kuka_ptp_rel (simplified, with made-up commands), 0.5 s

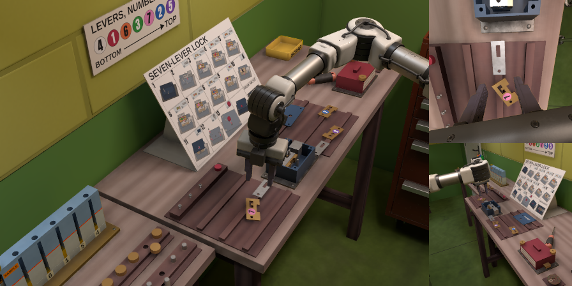R joints 20 98 -93 108 -88 86 -20, 653 264 65, 7 -2 -100, -95 -30 -6, 44. Torso joints 660. Base. Camera 107 1068 882, 52 -61 -59, -78 -63 -4

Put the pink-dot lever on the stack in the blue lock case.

PTP_REL {A1 -2.39, A2 -0.10, A3 -2.64, A4 3.37, A5 -7.64, A6 -3.88, A7 -9.62}
GRIP(44.2)
